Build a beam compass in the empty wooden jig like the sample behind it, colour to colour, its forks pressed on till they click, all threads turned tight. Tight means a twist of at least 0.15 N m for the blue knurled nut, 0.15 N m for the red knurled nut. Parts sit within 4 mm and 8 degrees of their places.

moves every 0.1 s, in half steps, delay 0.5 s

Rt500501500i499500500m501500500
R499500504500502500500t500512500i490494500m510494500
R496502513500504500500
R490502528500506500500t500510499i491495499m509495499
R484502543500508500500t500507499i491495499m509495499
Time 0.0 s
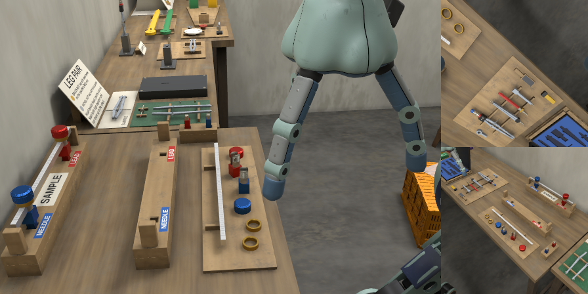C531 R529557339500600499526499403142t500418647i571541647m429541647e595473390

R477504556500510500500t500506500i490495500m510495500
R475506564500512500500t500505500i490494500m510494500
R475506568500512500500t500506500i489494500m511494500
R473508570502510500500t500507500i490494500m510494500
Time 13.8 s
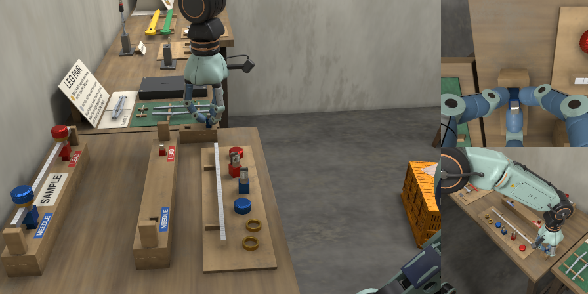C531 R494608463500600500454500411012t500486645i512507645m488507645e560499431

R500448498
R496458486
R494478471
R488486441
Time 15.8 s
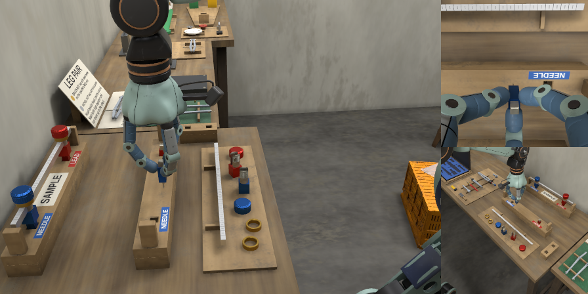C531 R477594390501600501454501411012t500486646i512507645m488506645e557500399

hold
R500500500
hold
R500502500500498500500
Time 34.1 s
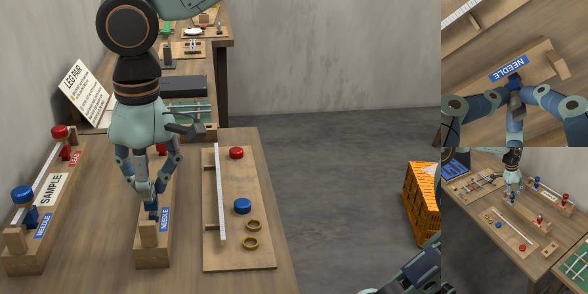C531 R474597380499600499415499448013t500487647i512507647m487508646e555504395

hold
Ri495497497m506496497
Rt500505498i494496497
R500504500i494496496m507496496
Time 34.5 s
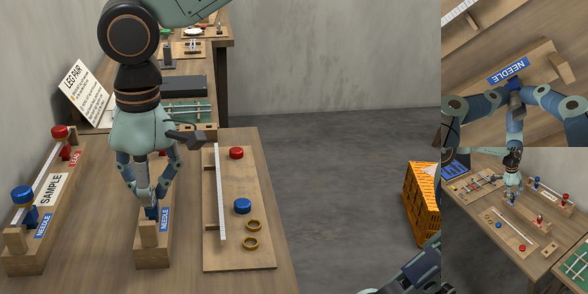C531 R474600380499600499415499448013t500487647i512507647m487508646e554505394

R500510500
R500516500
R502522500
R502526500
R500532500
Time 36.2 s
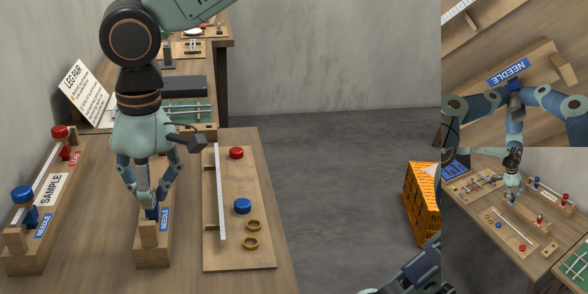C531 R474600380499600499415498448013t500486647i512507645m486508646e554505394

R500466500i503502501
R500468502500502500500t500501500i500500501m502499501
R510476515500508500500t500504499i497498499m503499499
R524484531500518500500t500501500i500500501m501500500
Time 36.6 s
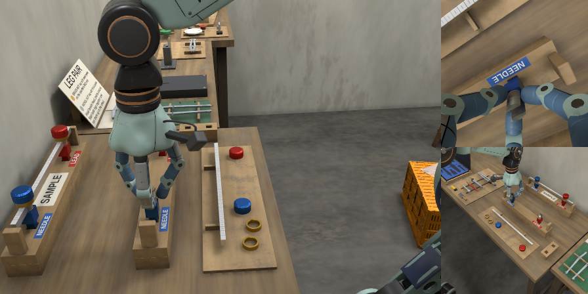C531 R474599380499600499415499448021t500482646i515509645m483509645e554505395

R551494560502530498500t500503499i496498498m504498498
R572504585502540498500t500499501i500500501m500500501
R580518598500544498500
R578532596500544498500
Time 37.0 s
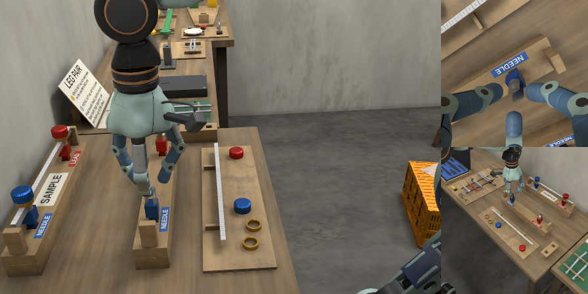C531 R475592380499600499414498449027t500479647i518511646m481510647e556502395

R558550571502534498500i501500500
R534562540502522500500
R515550518502512500500
R505528505
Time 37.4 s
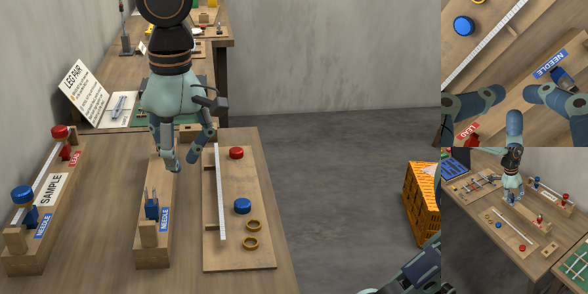C531 R487592395499600499404499472022t500481646i516509646m483510646e563492400

R500512500
hold
hold
hold
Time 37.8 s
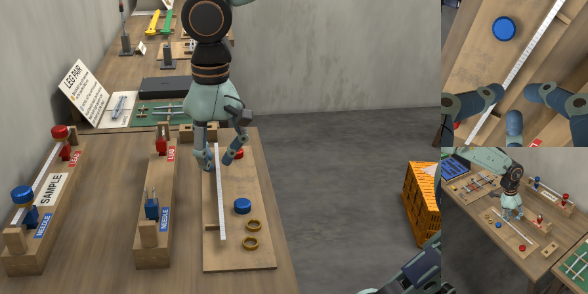C531 R498603408500600500400500494024t500480647i517510647m482510647e568487406

R500516500
R500530500500502500500
R500536500
R500534500
R500524500
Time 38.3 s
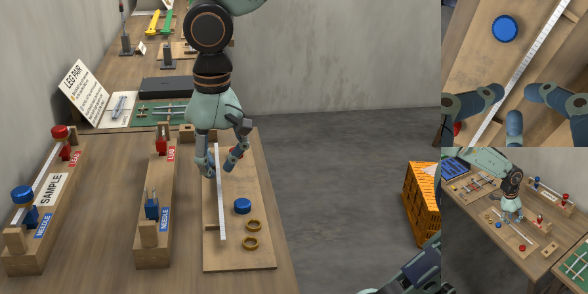C531 R498605408500600500400500495025t500480647i517510647m482510647e566489406

R500514500
R500506500
hold
Rt500506500i495498500m505497500
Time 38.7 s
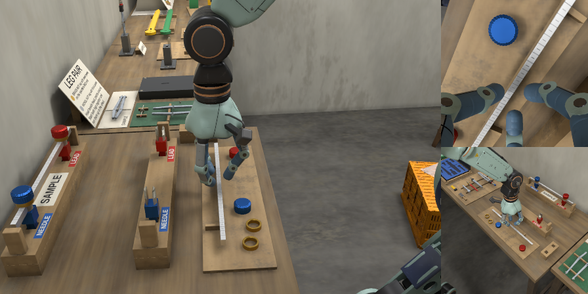C531 R498611409500600500400500496025t500480647i517510647m482510647e564491406

hold
Rt500506500i495498500m505497500
Rt500506500i495497500m505497500
Rt500501500i495497500m505497500
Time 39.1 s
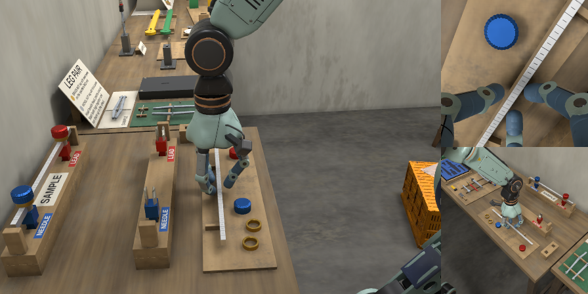C531 R498614409500600500400500496025t500480647i517510647m482510647e562493406

Rt500501499i500499499m506496499
Rt500503499i498498499m503498499
Rt500508497i495496497m505496497
Rt500511495i491494495m507494494
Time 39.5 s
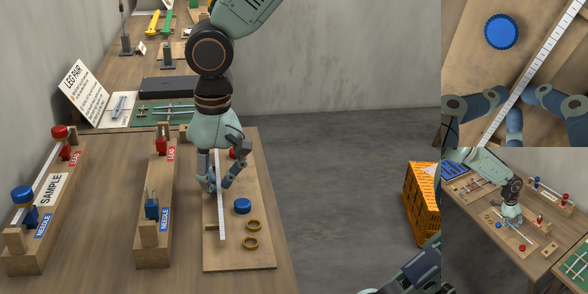C531 R498615409500600500400500496015t500485647i513508647m487508647e562493406

Rt500513494i489492494m510492493
Ri492492495m508492494
Rt500511495i494492496
hold
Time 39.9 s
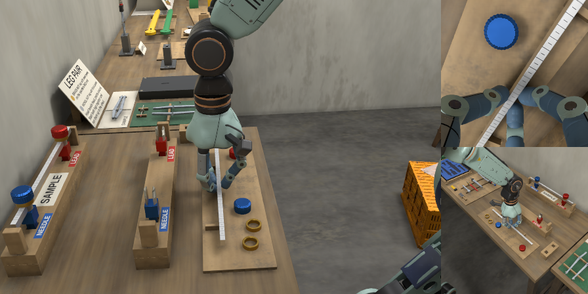C531 R498614409500600500400500496010t500485648i511507647m491506648e562493406

Ri495492496m506492496
hold
R500498500
R500490500t500512494i495492496m505491495
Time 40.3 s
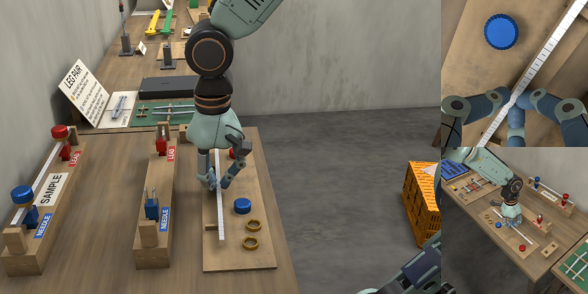C531 R498615409500600500400500496005t500487647i507506645m493506646e562493406

R498478500i492493495m509493494
R492454499500500498500
R479434497
R461430493499500496500
R444434492499500494500
R432444489501500494500
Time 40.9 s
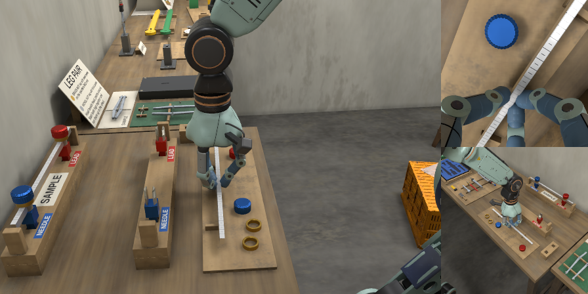C531 R498613409500600500400500496005t500487648i507506646m493506646e562493406

R423452486501500494500
R426462488
R438474490499500496500
R456488492499500496500
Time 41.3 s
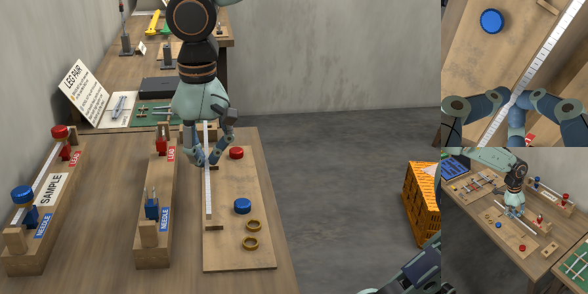C531 R492599408502600500400502496005t500487647i507506646m494506646e565490406

R473498496
R488508498
R496514501
R500510500
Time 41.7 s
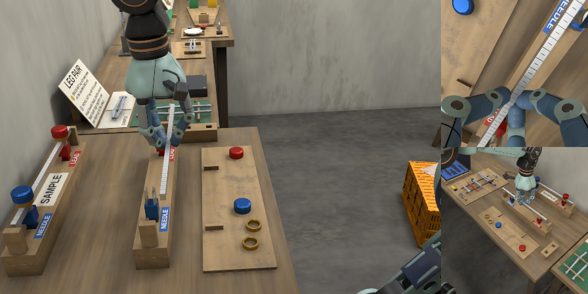C531 R476589405506600500400506496005t500487647i507506646m494506646e556499406

hold
hold
hold
R502506502
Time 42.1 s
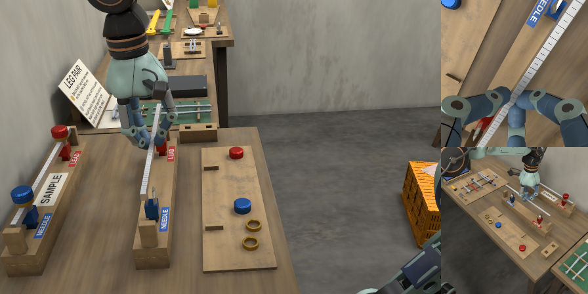C531 R471589404508600500400508495005t500487647i507506646m494506646e551507405

R502510502500502500500
hold
hold
hold
hold
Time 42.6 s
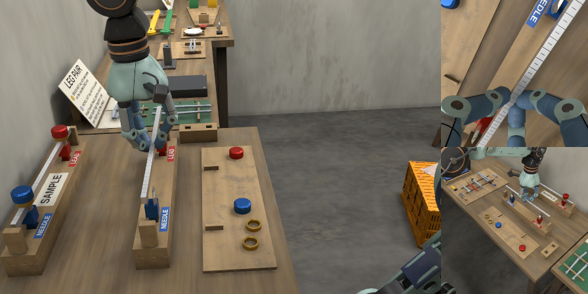C531 R471590404508600500400508495005t500487647i507506646m494506646e551507405

R502500500500498500500
hold
R500500500
hold
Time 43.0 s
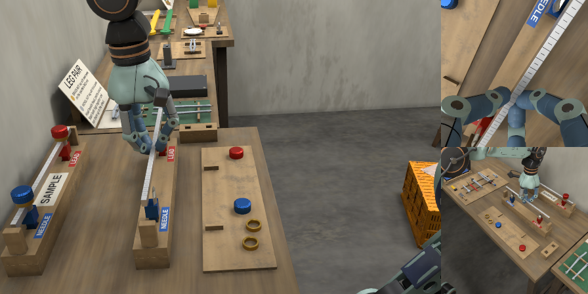C531 R472592405508600500400508496005t500487647i507506646m494506646e551507405

hold
R500504500
R500508500
R500510500
R500512500
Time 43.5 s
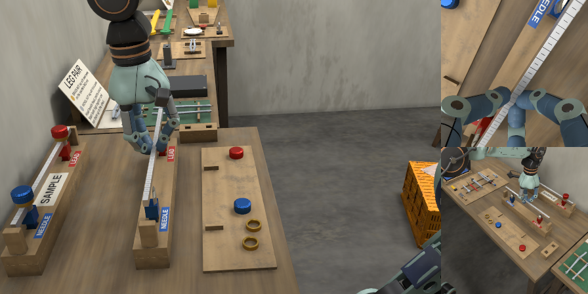C531 R472592405508600500400508496005t500487647i507506646m494506646e551507405

R500514500
R500516500
R500518500500502500500
R500518500
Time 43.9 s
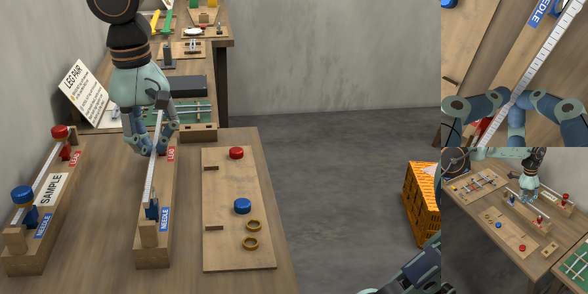C531 R472593405508600500400508496005t500487647i507506646m494506646e551508405

R500514500
R500510500
R500506500
hold
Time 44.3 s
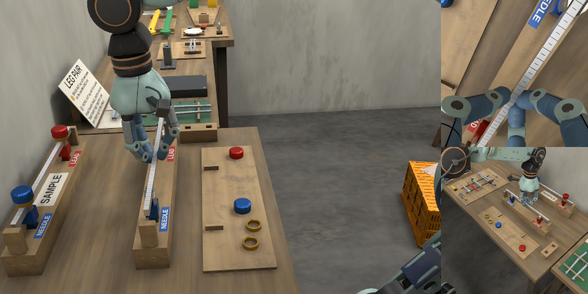C531 R472597405508600500400508496005t500487647i507506646m494506646e550509405

hold
Rt500511495m508493495
Rt500500501i502499500m498498500
Rt500475506i524511507m475511507
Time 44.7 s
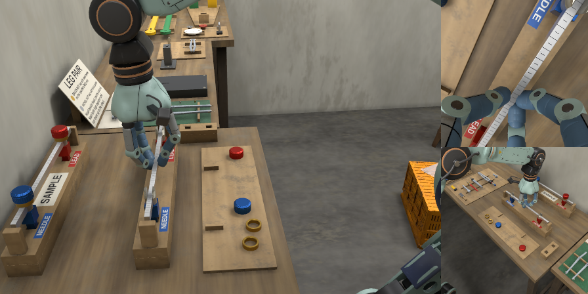C531 R472599405508600500400508497005t500487647i507506646m494506646e549510405

Rt500450505i546524507m454524507
R500502500t500445500i551528503m447530501
Rt500462495i536521497m460523495
Rt500477494i525515493m474515493
Rt500487495
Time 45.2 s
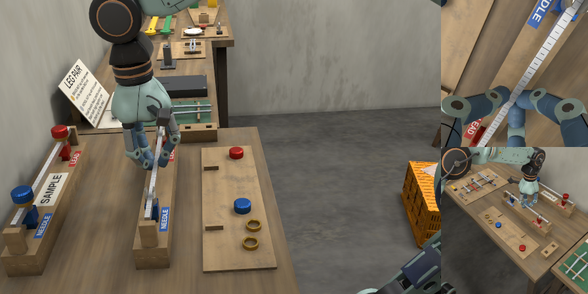C531 R472599405508600500400508496008t500485649i508507646m493507646e549510405

Rt500492497
Rm498501499
R500498500t500506500i497498499m505497499
R504484497t500514500i491494499m510494499
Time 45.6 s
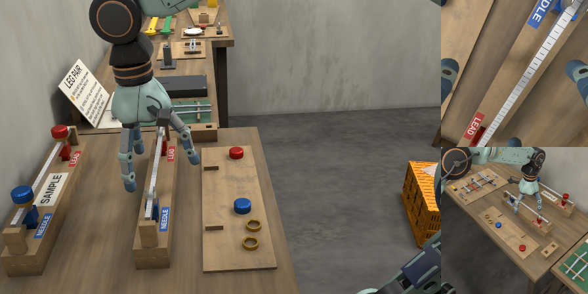C531 R472600405508600500400508496126t500427650i560534651m438536650e549510405

R507470495i491494500m510494500
R513466490t500509500i491495500m510494500
R518468485500498502500t500506500i490495500m510494500
R524472483t500505500i491495500m510494500
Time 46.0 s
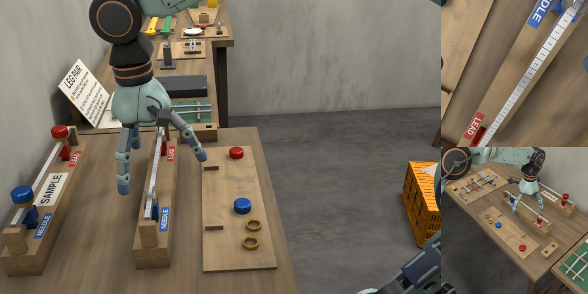C531 R472600405508600500400508496142t500417646i570541647m429541647e549510405

R528476480t500505500i491495500m510494500
R527478478t500506500i491494500m510494500
R527482478500500502500t500508500i491494500m510494500
R530486480t500509500i490494500m510494498
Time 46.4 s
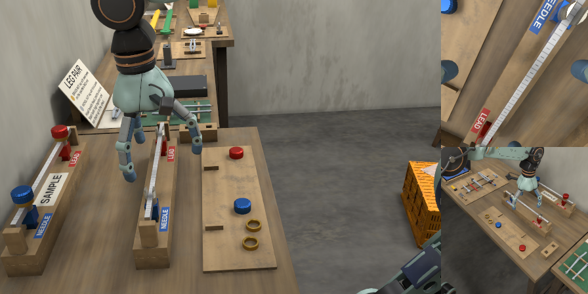C531 R474594403507600500400507496119t500432647i558534647m442533647e551507405

R530488480t500509499i490494496m510494493
R527492478t500508500i490494492m510494490
R527496478498500502500t500508500i492495491m505497494
R528498480t500512494i496498494m504498494
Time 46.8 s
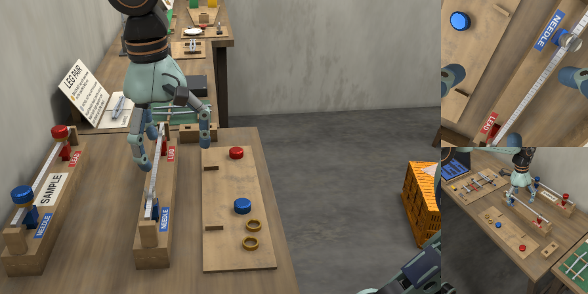C531 R480589398506600500400506496095t500440647i547527647m455526647e557499403

R530500480t500512491i497499495m502499497
R527504478t500510492i499500500m501500500
R527508478500500502500t500504500i495497497m504498498
R527510478t500498502i499500498m500500499
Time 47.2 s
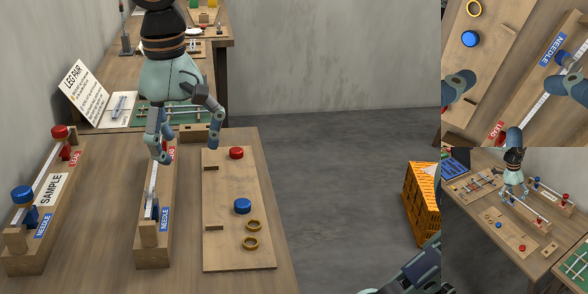C531 R486586394505600500400505496068t500451647i534519641m468518639e562493401

R530514480t500501497i500500498
R528518480500500500500t500502497i499500500m501500500
R527520478500500502500t500505497i495497498m505497498
R530522480t500501497i501500500m499500500
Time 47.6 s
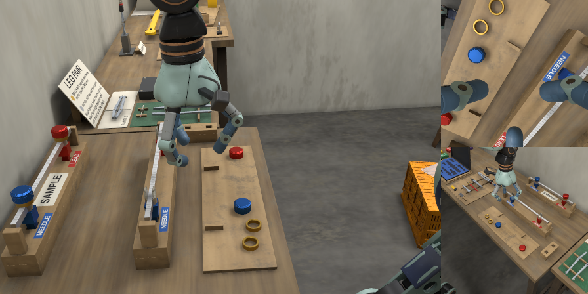C531 R492587389504600500400504496054t500465638i530517637m470517636e567489399

R530526480t500500498
R527528478
R527532478500500502500t500499500
R529534478
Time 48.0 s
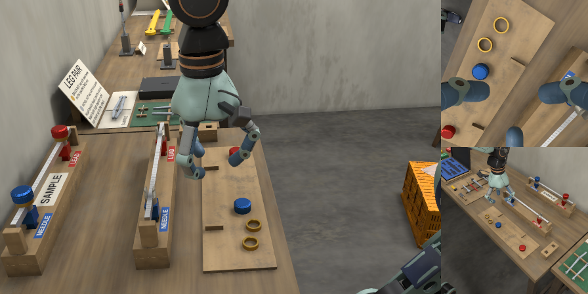C531 R498590384503600500400503496051t500466637i528516635m472516635e571486398

R530536480498498502500
R526540482
R522544485
R514546488
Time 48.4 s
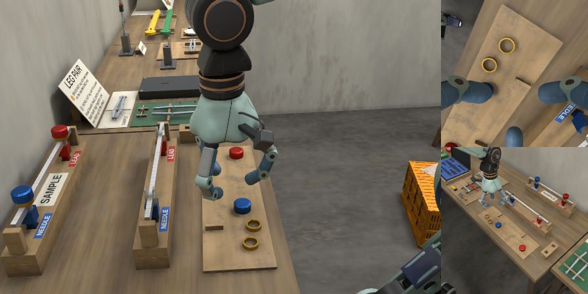C531 R504596379502600500400502496051t500466635i529516634m471517634e573485396

R509546493
R504536497500500502500
R502522500
R500510500500500500500
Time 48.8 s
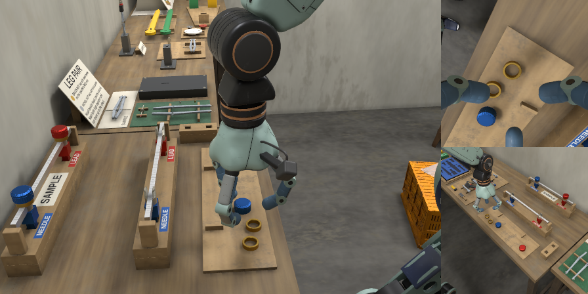C531 R510605375501600500400501495052t500466635i529517634m471517634e573485393

hold
hold
hold
R500512500t500506497i495498498m505498498
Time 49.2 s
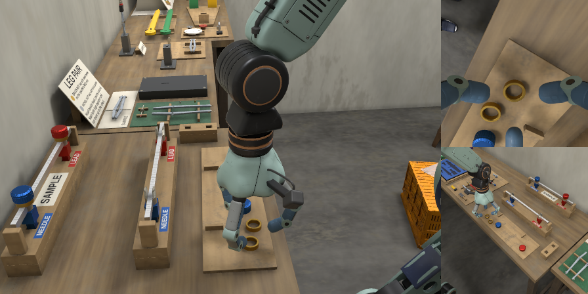C531 R512614374500600500400500495052t500466635i529517634m471517634e569488391

R500524500
R500528500t500504498
R500526502t500507500i495497500m505497500
R500520500i496497500m504497500
R500512500t500505500i496497500m504497500
